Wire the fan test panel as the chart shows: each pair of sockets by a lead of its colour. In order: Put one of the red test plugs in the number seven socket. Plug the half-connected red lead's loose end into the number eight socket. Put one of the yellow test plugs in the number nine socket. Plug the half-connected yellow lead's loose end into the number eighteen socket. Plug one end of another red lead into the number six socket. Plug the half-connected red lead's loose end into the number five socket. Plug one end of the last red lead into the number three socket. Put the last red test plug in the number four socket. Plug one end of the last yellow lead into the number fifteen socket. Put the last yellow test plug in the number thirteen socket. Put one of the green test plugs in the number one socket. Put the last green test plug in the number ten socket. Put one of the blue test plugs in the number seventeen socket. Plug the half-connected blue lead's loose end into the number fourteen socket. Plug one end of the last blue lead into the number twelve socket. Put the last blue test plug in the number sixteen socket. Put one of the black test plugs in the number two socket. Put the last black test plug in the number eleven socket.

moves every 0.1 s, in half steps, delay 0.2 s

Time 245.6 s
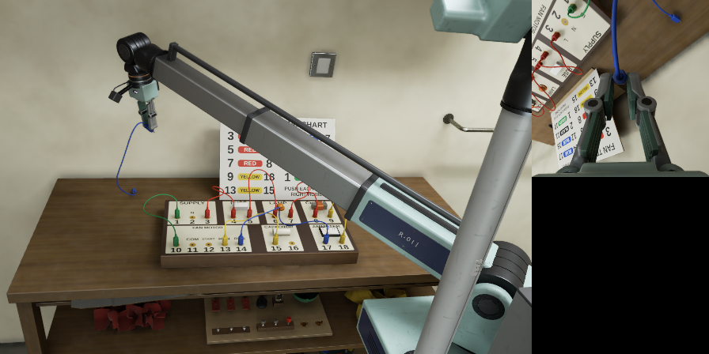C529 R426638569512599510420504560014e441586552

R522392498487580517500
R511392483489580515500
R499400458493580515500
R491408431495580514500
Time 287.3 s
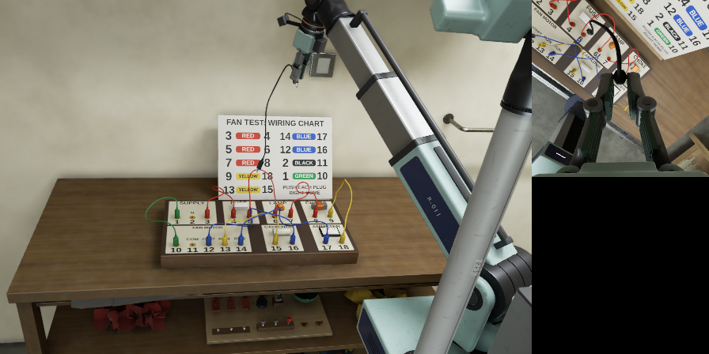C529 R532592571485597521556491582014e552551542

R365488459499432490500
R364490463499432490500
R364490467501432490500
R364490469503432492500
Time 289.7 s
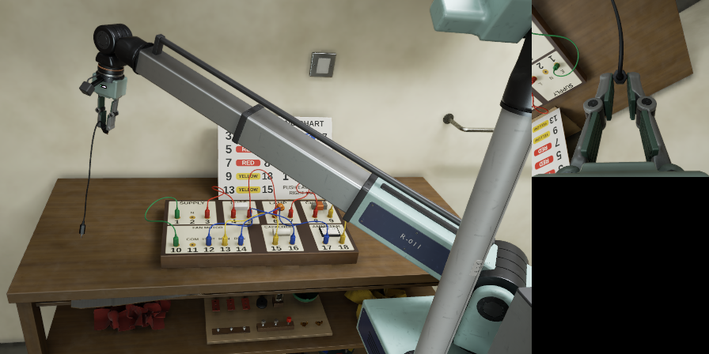C529 R404630538485599499405485527014e435578528

R561650511480498500500
R585632521466498499500
R604614526458498501500
R622584532454498500500
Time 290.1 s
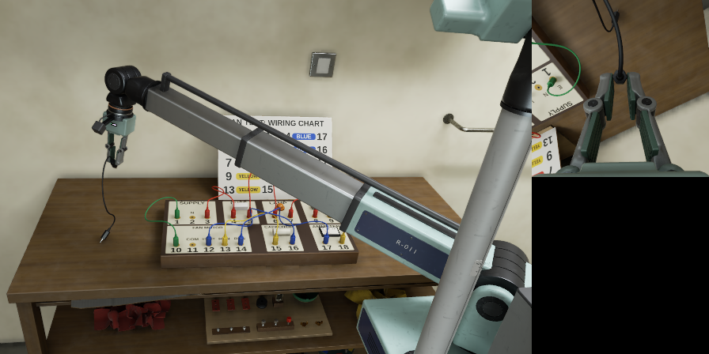C529 R410656539485599494404487526014e439602530

R636560535452496502500
R645536538450496502500
R651528540452494502500
R647536542456494501500
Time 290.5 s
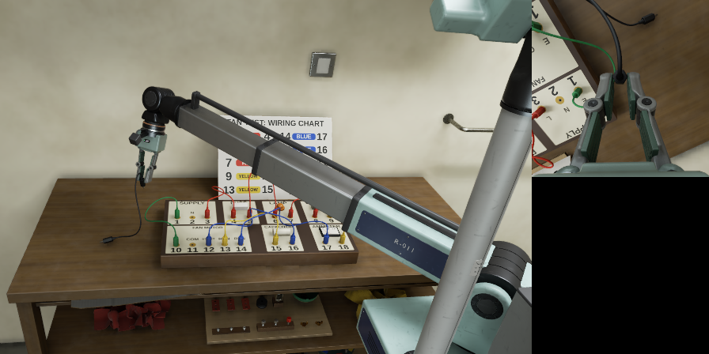C529 R430670544484594469404493527014e457619546

R637546539464494501500
R596540528476496500500
R553524514
hold
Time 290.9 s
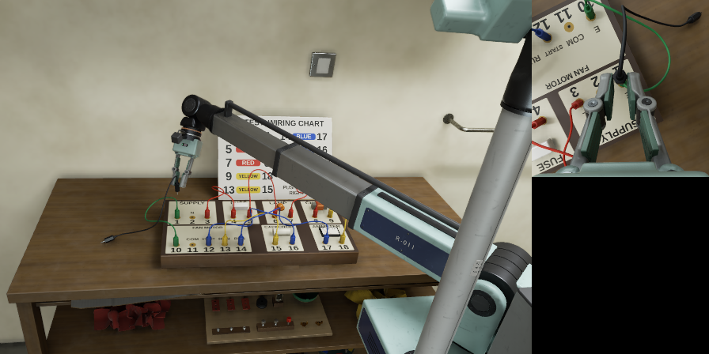C529 R454677551485583447403499526014e479629563

hold
hold
hold
R514540505498500500500
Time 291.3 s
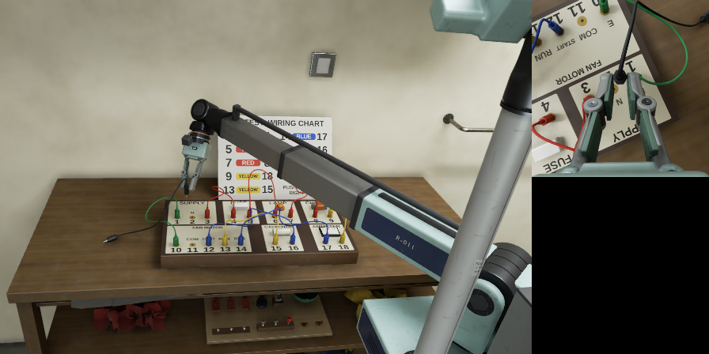C529 R458679552485581444403500525014e485634567

R527576510
R531590510
R521572508
R512542503
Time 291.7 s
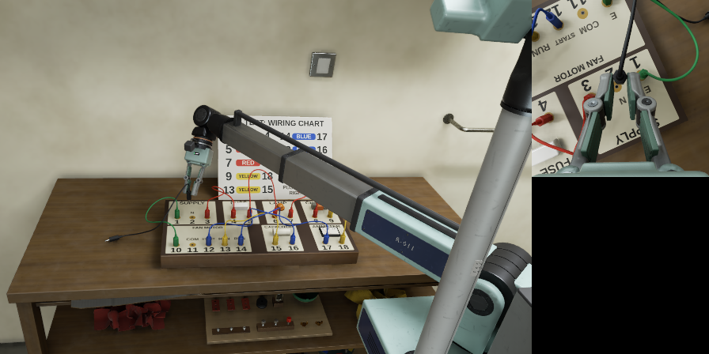C529 R461686553485581443403500525014e486638568

hold
hold
hold
hold
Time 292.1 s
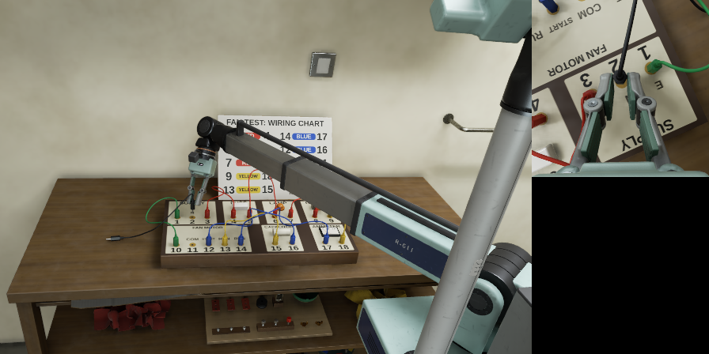C529 R463693554485581443403500525014e489647568

R498508504
R496516506
R496522506
R498522504
R500520502
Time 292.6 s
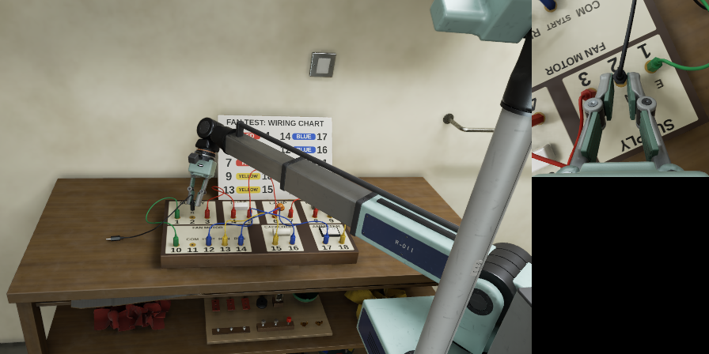C529 R463694554485581443403500525014e489648569

R500518500
R500516500
R500514498
hold
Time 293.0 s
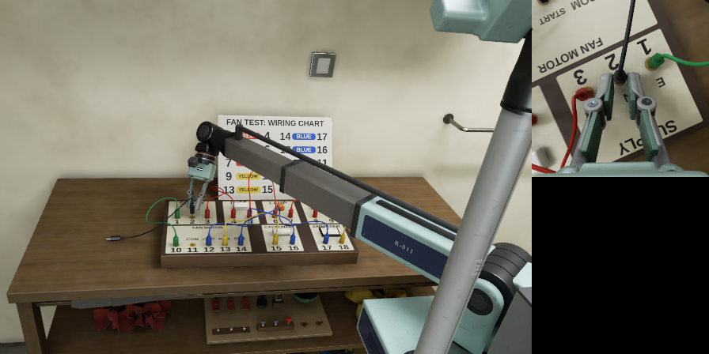C529 R462698554485581443403500525014e488651569

hold
hold
R500512500502500498500
R498522498504500498500
R498530498
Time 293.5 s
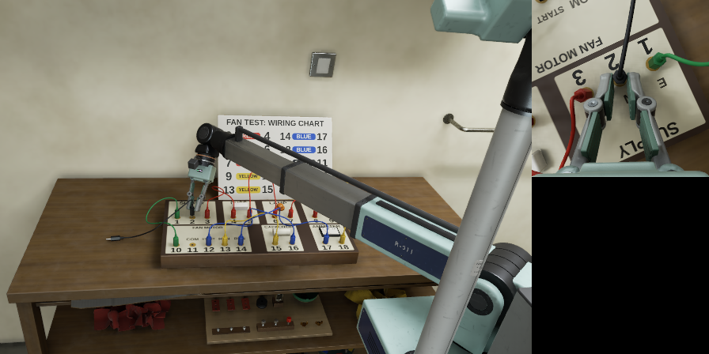C529 R462699554485581443403500525014e488652569

R498530496504500498500
R498528498504500498500
hold
R498520498
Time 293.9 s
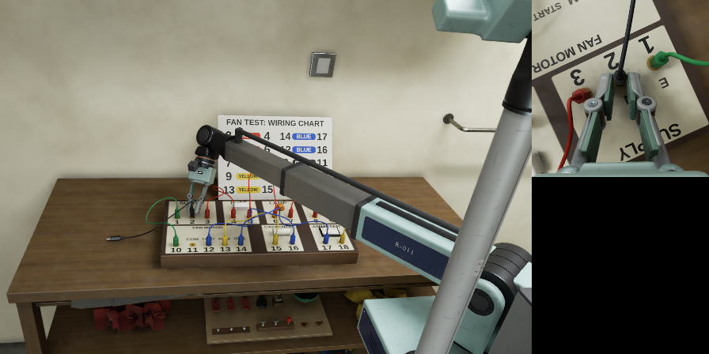C529 R462701554485581444403500525014e488653569

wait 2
R498512498502500498500
R498506500
R498502500
R500498500500500500500
R500498500500500500500
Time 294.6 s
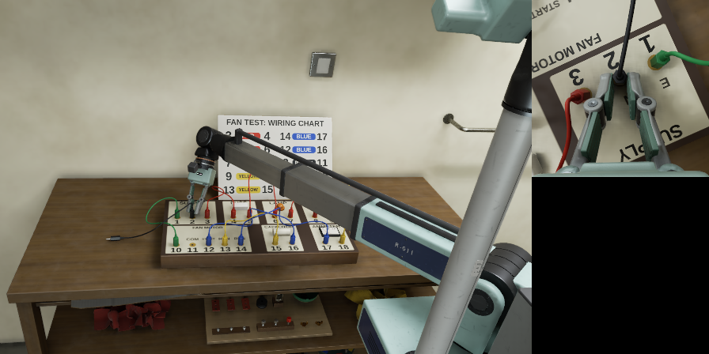C529 R462701554485582444403500525014e488654568

hold
hold
hold
R498498500500500500514
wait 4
R500498500
hold
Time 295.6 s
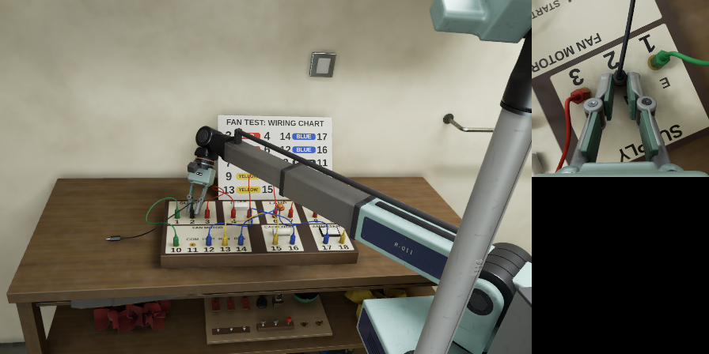C529 R462701554486582444403500525014e488654568

hold
hold
hold
R501488508
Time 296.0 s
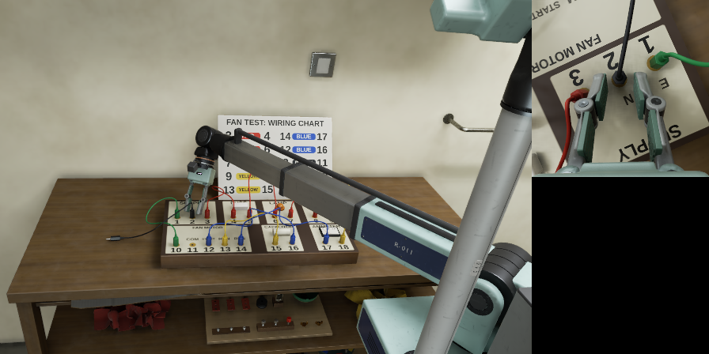C529 R462701554486582444403500525028e488653568

R505472518
R510438531504502498500
R513410537510508497500
R512388525523522492500
R511382509533540489500
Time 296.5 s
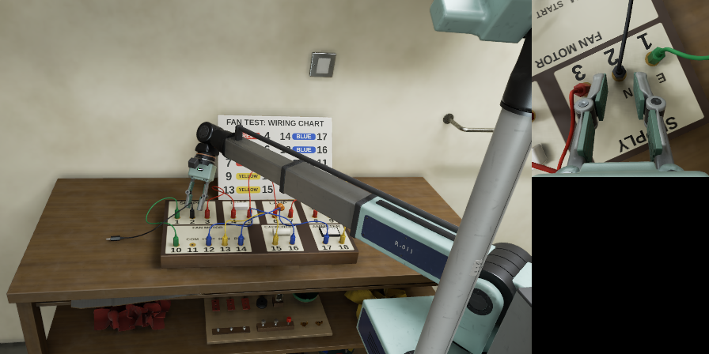C529 R463697556486582445403500525028e489650570

R506394494535558483500
R503410490533570483500
R493430483530578480500
R482446476526582480500
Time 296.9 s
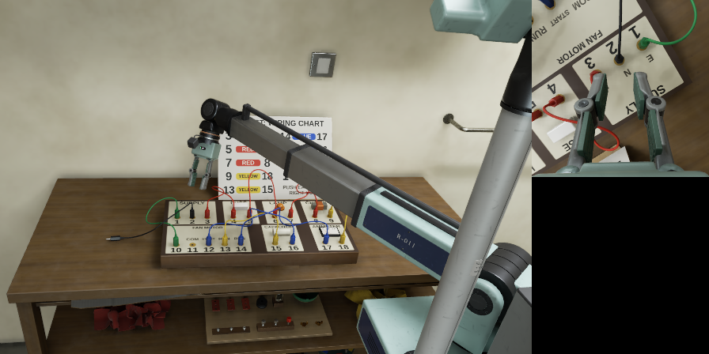C529 R465679559482590461409501542028e492629564

R474458472522586478500
R468468473518588477500
R468474477512588477500
R465478481510588477500
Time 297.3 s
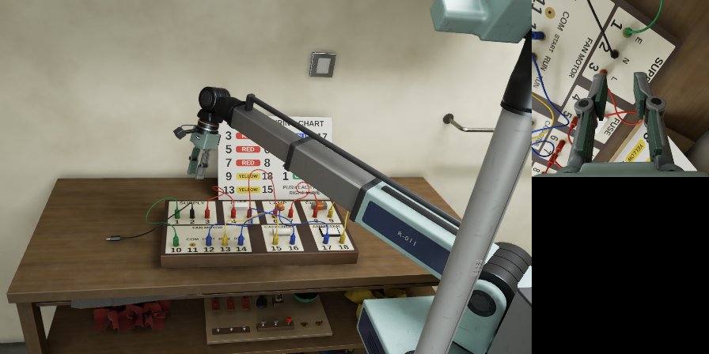C529 R463669556480596481433500574028e492617549

R465480483506588476500
R463480485504588476500
R463482487500590478500
R463484489498590478500
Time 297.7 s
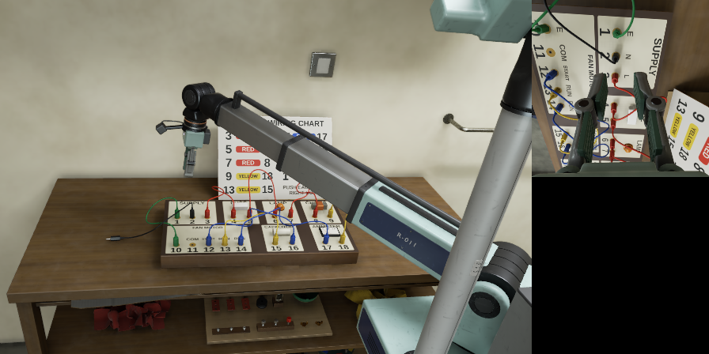C529 R457665553490599498482500598028e483612539

R461490489494590477500
R461496489492588479500
R461504489488588479500
R463510487485588481500
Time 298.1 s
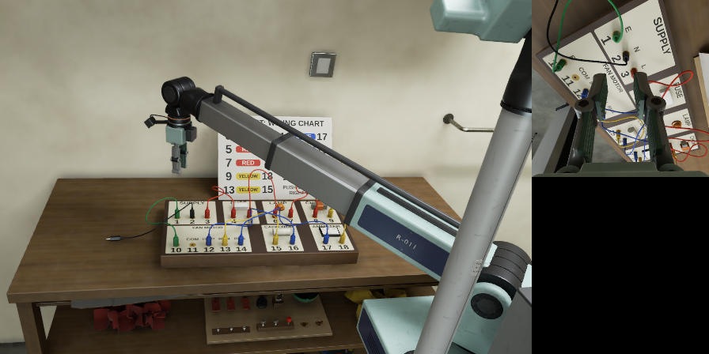C529 R451662550502600499532500595028e470609537

R463516487481590482500
R465520487479588484500
R467524487475588486500
R469528486473588488500
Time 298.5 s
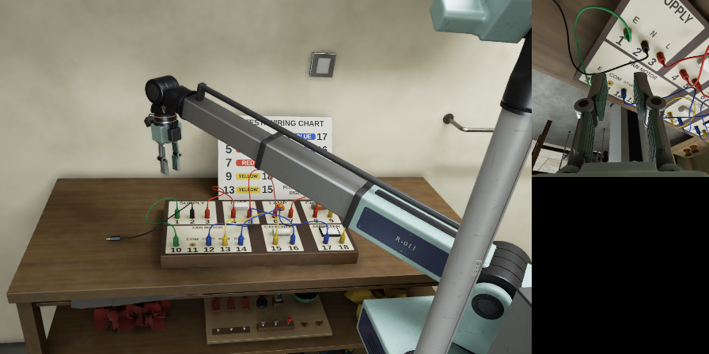C529 R445663548511599488574500567028e459611542

R471530486473588492500
R475530484470588494500
R477532484470586498500
R479534484470586502500
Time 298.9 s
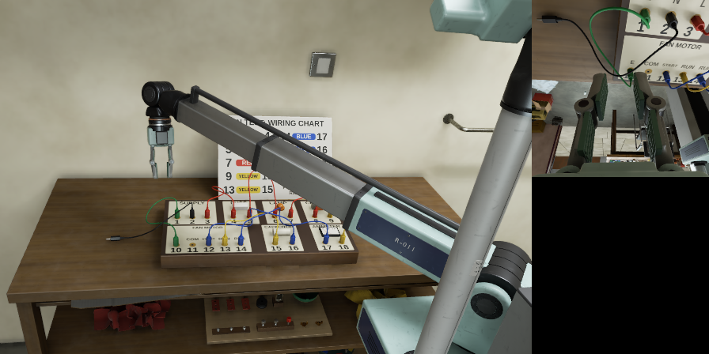C529 R439667546507595469597500524028e456616549

R481536484469586506500
R483536485471588510500
R483538483471588514500
R483538483473588518500
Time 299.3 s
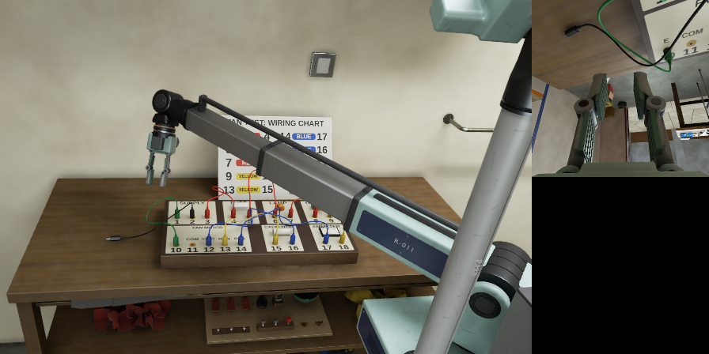C529 R436672544491589456598500481028e462625554

R485540483476586520500
R485544481480586523500
R484552479484586525500
R480558476486584525500
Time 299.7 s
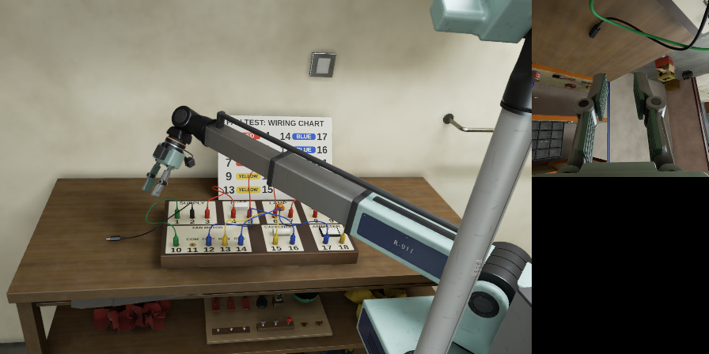C529 R433678541462580454577500436028e476635551

R474572476490576523500
R468580475495564518500
R470576478499542512500
R473560482500522506500
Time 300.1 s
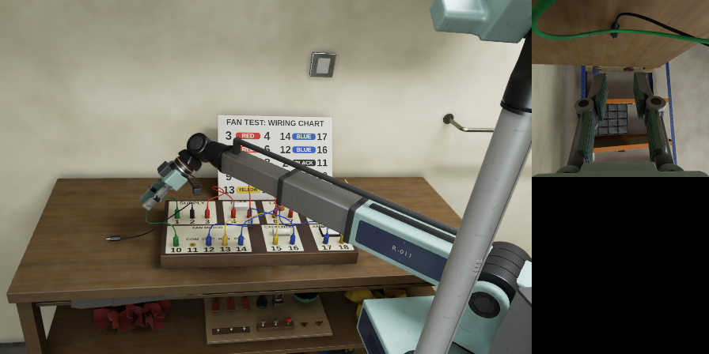C529 R430688537431568475534500406028e489649536

R485536491
hold
hold
R500502498
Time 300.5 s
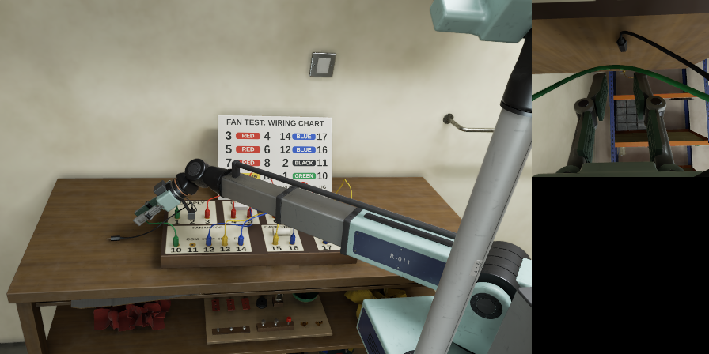C529 R425699534424564487516500401028e489660527

hold
hold
R492506499500500500495
R482516497500498500500
R462532493500492500500
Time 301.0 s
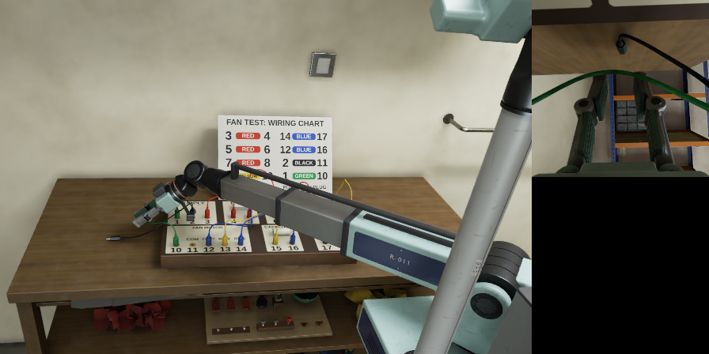C529 R425700534424564488516500401028e488661526

R447548490500486500500
R435558489500484500500
R435562489500486500500
R447552488
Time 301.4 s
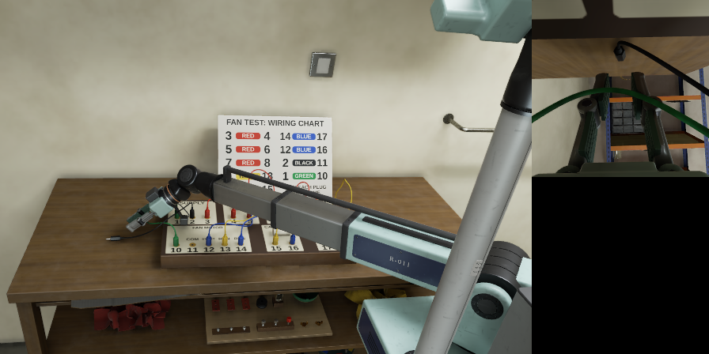C529 R420704533425564485519500402023e483665527

R463538489
R480520494
hold
hold
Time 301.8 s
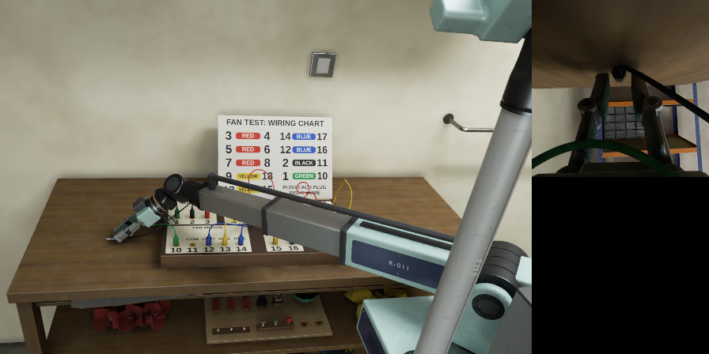C529 R410713531426564480525500403023e474673529

R500502500500500500477
hold
hold
hold
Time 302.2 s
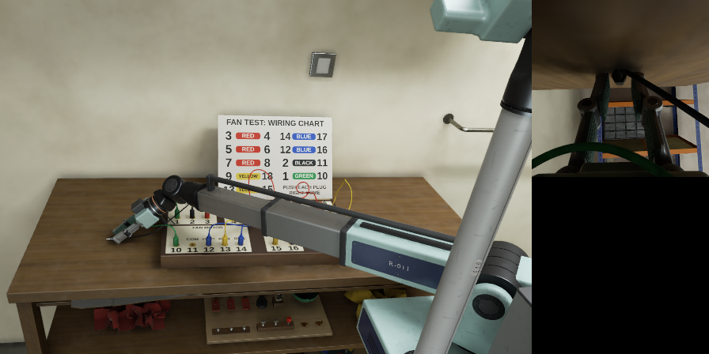C529 R410714530426564480525500403023e473674528

hold
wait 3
R504486502
R510468505
R519436508502496496500
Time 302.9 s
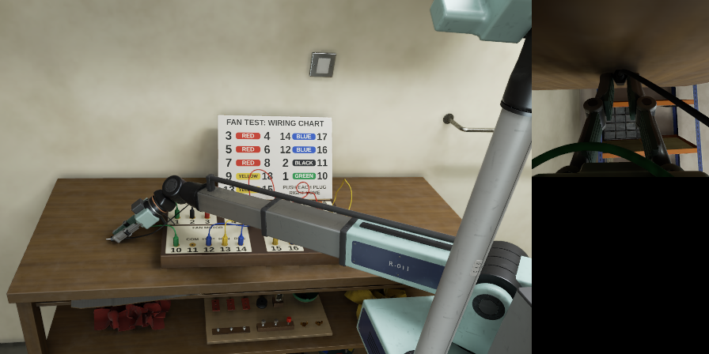C529 R410714530426564480525500403014e473674528

R529406510503492490500
R537384509508484479500
R544374505510476469500
R548376498517468457500
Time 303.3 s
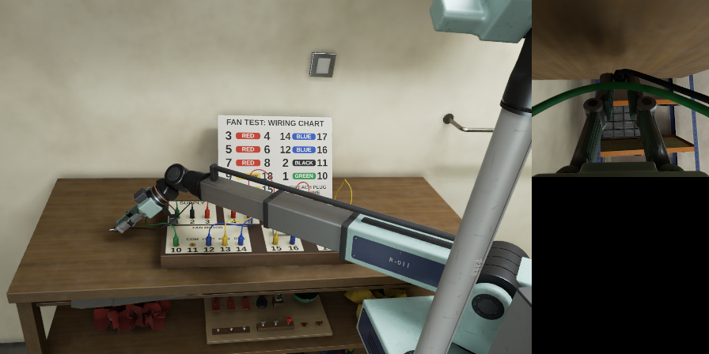C529 R412706532427566480527500404014e475666529

R553384490522462450500
R556392482526458444500
R558400476530454444500
R562406471536454445500
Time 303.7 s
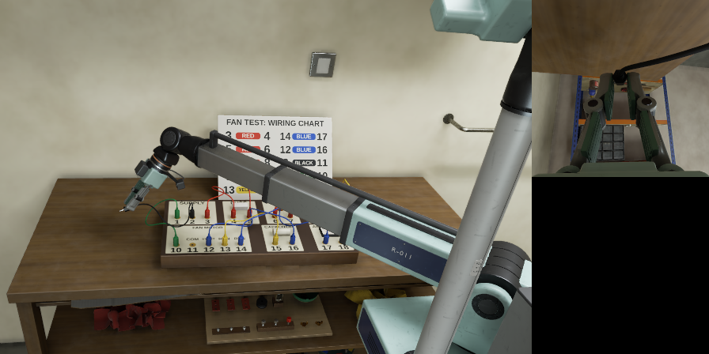C529 R421683531450583476545501410014e472640532

R567410465540454447500
R574418458544454449500
R580428454546454451500
R588444451548454456500
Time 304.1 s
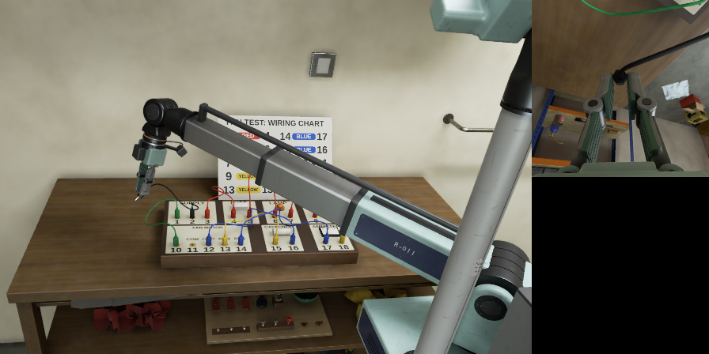C529 R431668527482597486566501425014e464618524

R594460447551454458500
R603484446553454462500
R603508446557454466500
R598538450557456470500
